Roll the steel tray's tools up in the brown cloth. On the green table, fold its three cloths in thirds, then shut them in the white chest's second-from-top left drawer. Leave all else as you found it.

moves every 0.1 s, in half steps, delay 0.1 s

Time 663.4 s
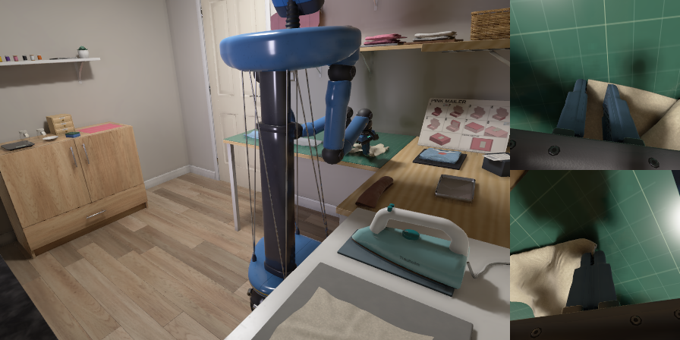C521 R648636647519596522414527457002e585612583 L630644684503600502583496555022e552604668

hold
hold
L500504500500500500491
L500504500500500500491
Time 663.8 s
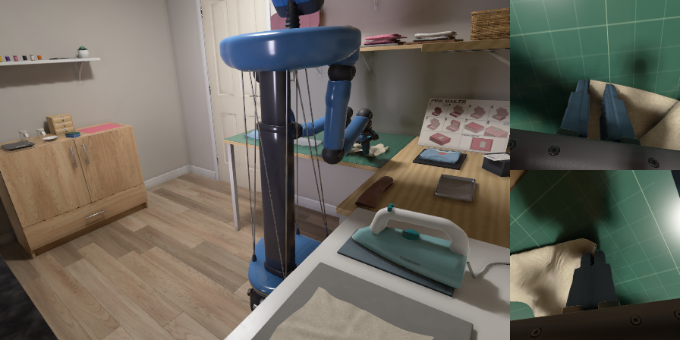C521 R648636647519596522414527457002e585612583 L630644683503600502583497555017e552604668

L501506502500500500495
L501506502501500502495
L501506502501500502495
hold
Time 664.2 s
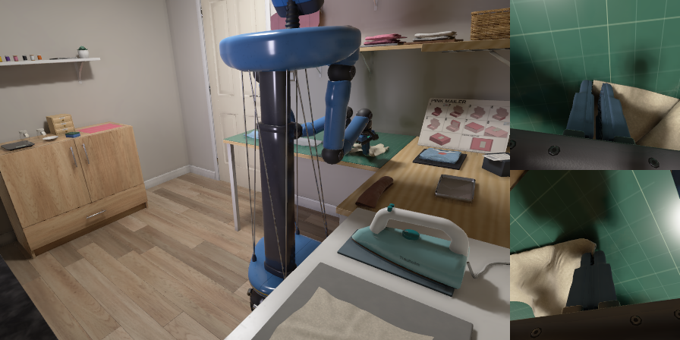C521 R648636647519596522414527457002e585612583 L630643683503600502583497555010e552604668

hold
hold
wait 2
L503504503
L503500503502500499500
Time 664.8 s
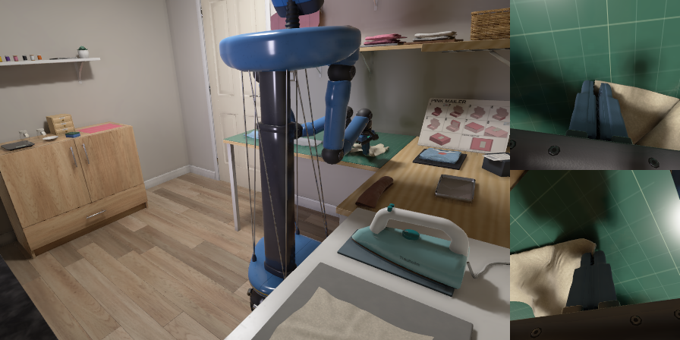C521 R648636647519596522414527457002e585612583 L630643683502600502583497555007e552604668

L503498503
L501496502502500496500
L500486500503498492500
L496478498508496488500
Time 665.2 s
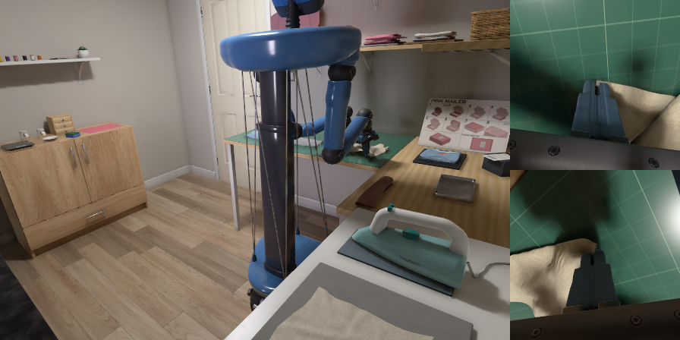C521 R648636647519596522414527457002e585612583 L630642684505600503583494555003e551604668

L494472500510496487500
L496472501508496488500
L497484500505498493500
hold
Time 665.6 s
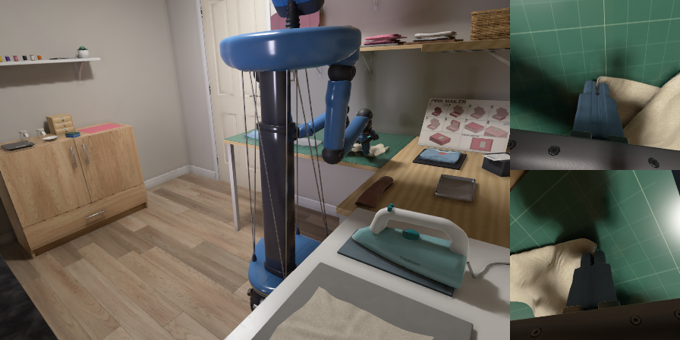C521 R648636647519596522414527457002e585612583 L629637684514599509580483557002e547606667

hold
hold
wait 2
L500498500
R500494500 L500494500
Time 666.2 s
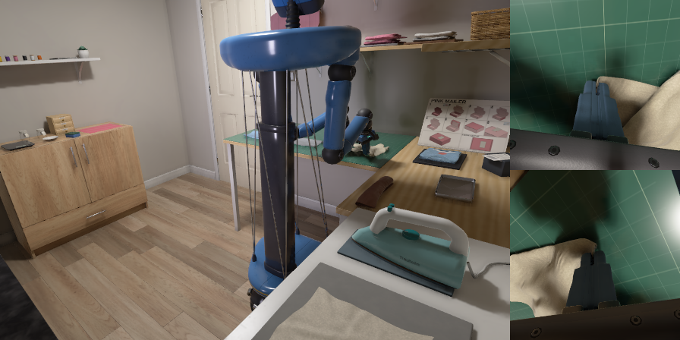C521 R648636647519596522414527457002e585612583 L629636684514599510580483557002e547606666

R500484500e499484498 L500484500e500484500
R500470500e499466498 L500470500e499468498
R500460500e499458498 L500460500e499458498
R499452498e501458502 L499452498e502458499
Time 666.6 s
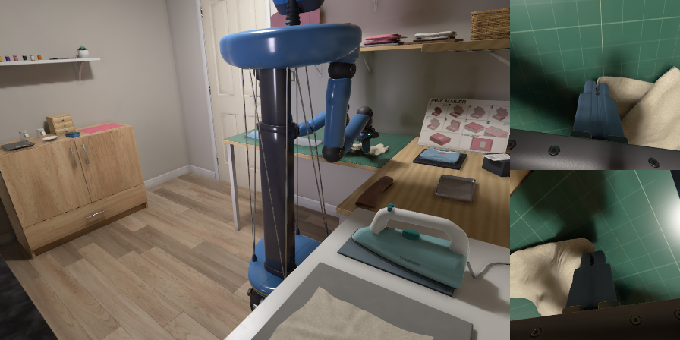C521 R648631647519596522414527457002e586607583 L629631684514599510580483557002e547600666

R500446500e503460503 L499446498e503458500
R500452500e501460502 L500452500e502458499
R500460500e499460498 L500458500e500460500
R500460500e499460498 L500460500e500460500
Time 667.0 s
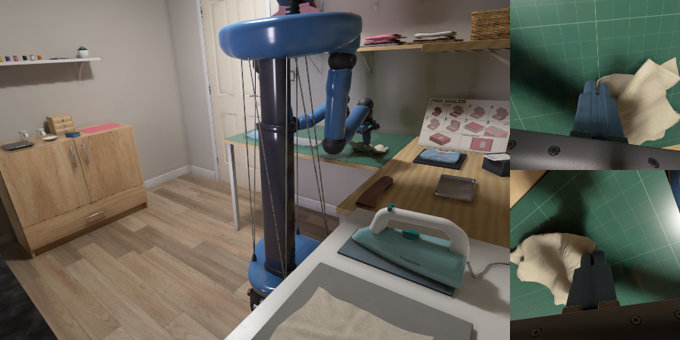C521 R648622647519596522414527457002e586600583 L629622683514599510580483557002e547593667

R500458500e500460500 L500460500e500460500
R500462500e499460498 L500462500e499460498
R500462500e497460497 L500462500e499460498
R499458498e499458498 L500458500e500460500
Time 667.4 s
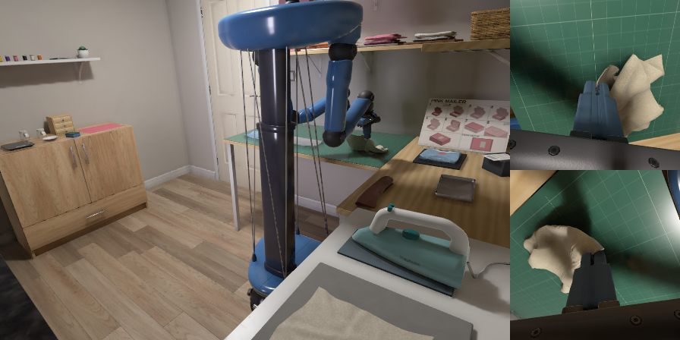C521 R649612647519596522414527457002e586588583 L629612684514599510580483557002e547582667

R500460500e499460498 L500460500e499460498
R500462500e499460498 L500460500e499460498
R498460501e499460498 L500460500e499460498
R498458501e499460498 L500458500e500460500
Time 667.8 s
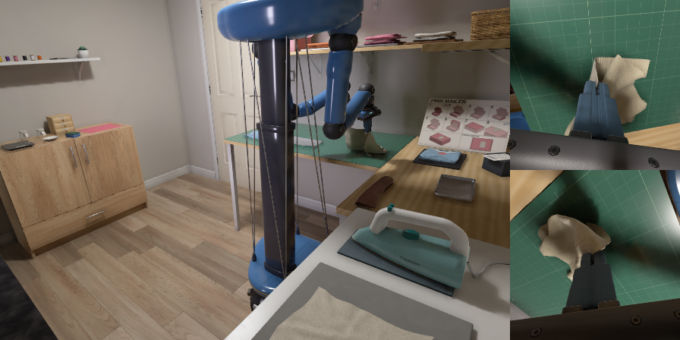C521 R648603647519596522414527457002e586579583 L629603684514599510580483557002e547573667

R500462500e499460498 L500462500e497460500
R500472500e495458494 L500472500e494462500
R500486500e495474494 L499486498e494476500
hold
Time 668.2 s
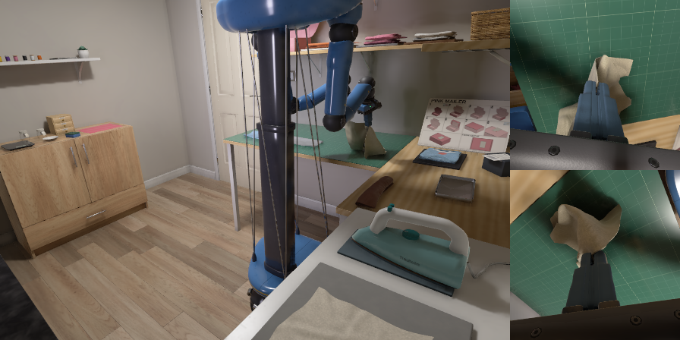C521 R648596647519596522414527457002e585571583 L629596684514599510580483557002e547565666

hold
R500496500
hold
hold
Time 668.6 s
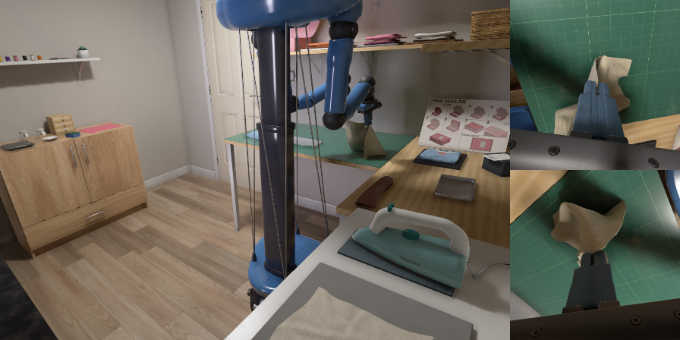C521 R648596647519596522414527457002e585571583 L629596683514599510580483557002e547565666

hold
hold
R507474520502490490500 L496474511508492491500
R515448542506480482500 L492448525517486483500
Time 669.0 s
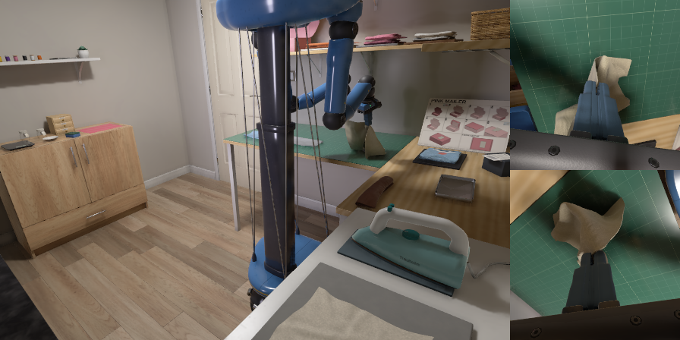C521 R649595648519596522414527456002e586572583 L629595684514598511580482558002e546566666

R516438549507476481500 L489440528518484482500
R516438549507476481500 L491440526517484480500
R517440548507478481500 L491440526517484480500
R517438548507478481500 L491438526518484482500
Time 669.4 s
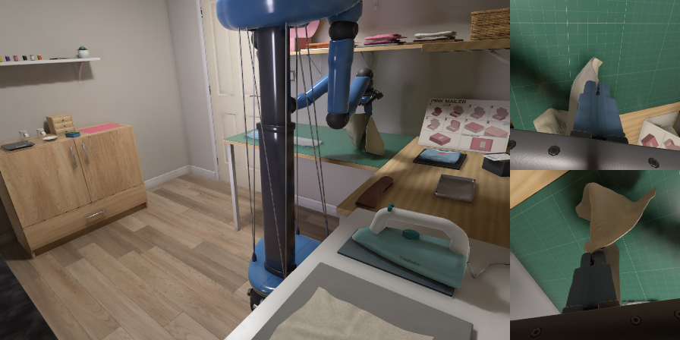C521 R652583657527591530427540445002e591572588 L627583689525594524570465562002e543567665

R515438548507478481500 L492438528518486482500
R515440548509478479500 L496440529518486482500
R515440548514486480500 L501440536518490482500
R517438548520496480500 L508440540521496482500
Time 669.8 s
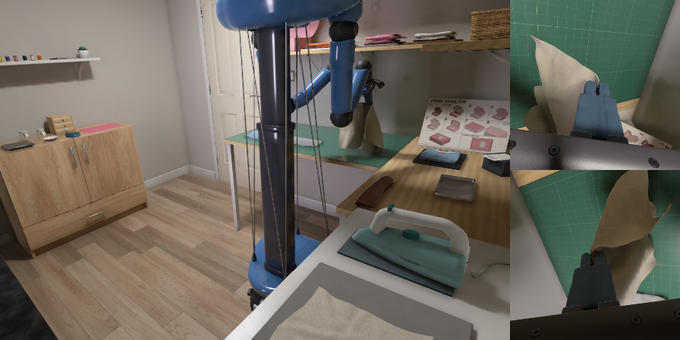C521 R655570668535585540444553437002e598572596 L626570695535585540556447564002e541567664

R516438547521500482500 L513438546521500482500
R515440545521500482500 L516438547521500482500
R516440547521500482500 L516440547523500481500
R516438547523500481500 L515440545523500481500
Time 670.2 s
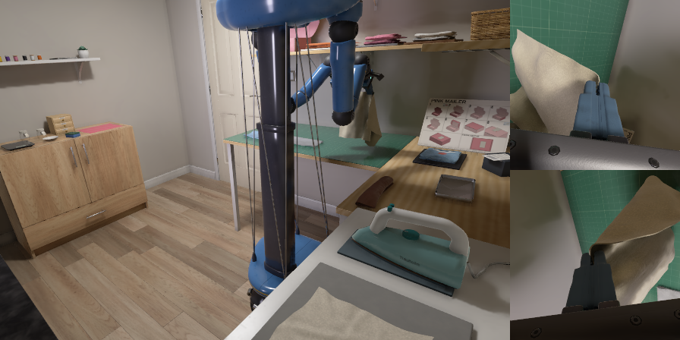C521 R659555680546570554455571447002e601571602 L629555706546570554545428553002e542567666

R515438545523500481500 L515438545521500482500
R514438544521500482500 L515438545521500482500
R515438545521500482500 L515438545521500482500
R514442541521500482500 L514442541521500482500
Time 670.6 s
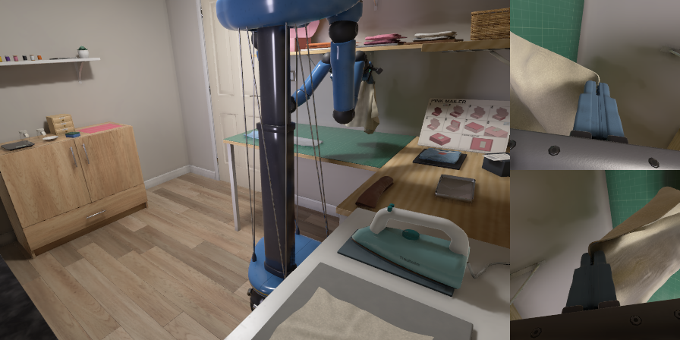C521 R663541690555553565466585460002e604570608 L632541716555553564534415540002e544566668

R508464525514500488500 L508464525514500488500
hold
hold
L500498497
